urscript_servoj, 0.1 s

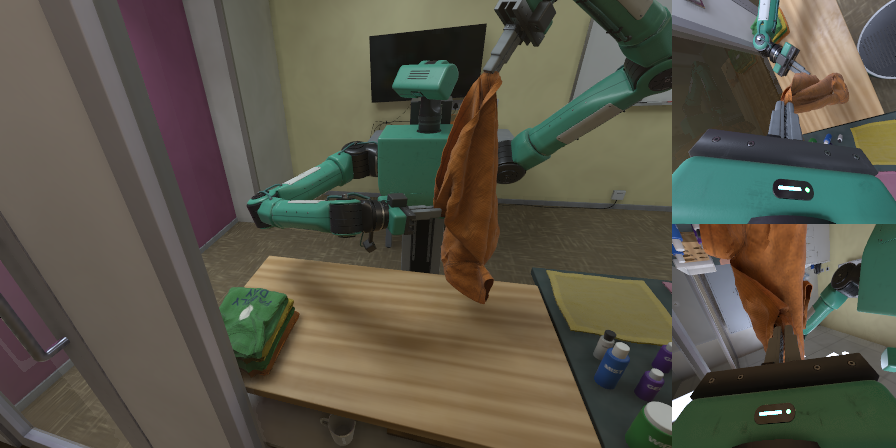R joints 80 34 -70 98 -23 60 -68, 502 30 1121, -47 88 -10, -88 -47 1, 4. L joints 150 38 -95 88 -43 87 109, 461 115 1411, 31 -46 -83, -64 55 -54, 2. Torso joints 543. Base. Camera 1184 15 1458, -83 -28 -48, -28 96 -7
servoj([1.3972, 0.5958, -1.2259, 1.7117, -0.4009, 1.0397, -1.1925]) # right
rq_move(246) # right
servoj([2.6146, 0.6635, -1.6582, 1.5409, -0.7568, 1.5164, 1.8963]) # left
rq_move(250) # left
set_torso([0.543])
set_base([0.000, 0.000, 0.0000])

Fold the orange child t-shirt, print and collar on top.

rq_move(255) # left
set_base([0.000, 0.000, 0.0001])
